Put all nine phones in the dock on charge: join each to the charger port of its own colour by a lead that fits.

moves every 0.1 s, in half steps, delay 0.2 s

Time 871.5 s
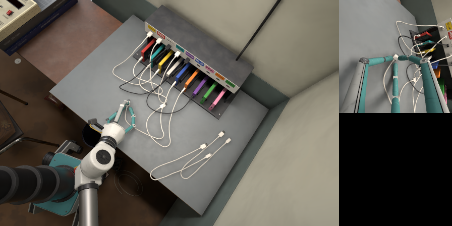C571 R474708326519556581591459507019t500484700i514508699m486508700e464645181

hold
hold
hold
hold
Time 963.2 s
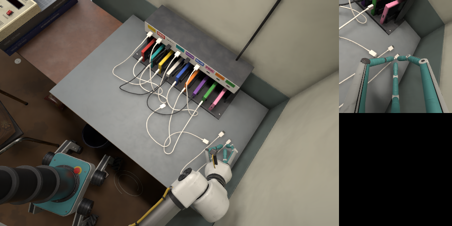C571 R570698283542569559588485455012t500488699i511506699m489506699e459658196

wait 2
R506500507t500499500
R517504516t500504499i495497498m505497498
R530510524500502500500t500501500i499499500m501499500
R538516530t500502499i497498499m503498499
R538526530t500505499i493496498m507496498
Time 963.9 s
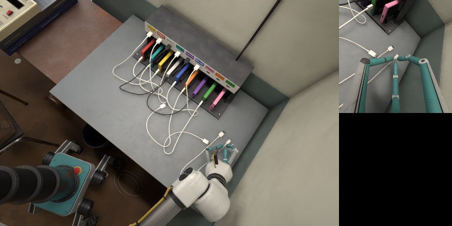C571 R572699284542569559588485455007t500489699i509505698m492505698e461658198

R531534528500502500500t500501500i499500500m501500500
R523534520t500503500i496498499m504498499
R512530513t500497502i504502502m496502502
R504524505t500497501
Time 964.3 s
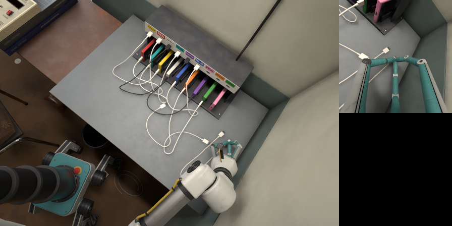C571 R578704289542569559588485454002t500492698i506503698m494503698e466659203

R499518502
Ri501501500
hold
R498502499
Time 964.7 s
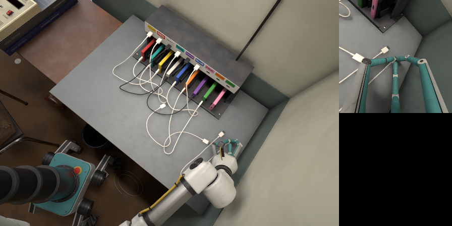C571 R579708290542569559588485454008t500489699i509505700m491505700e466659205

Rm499500500
hold
Rt500499501
Rt500496501i502501500m498501500
R496500501497500497500
R497500503494500495500t500495501i502501500
R493500506492500494500
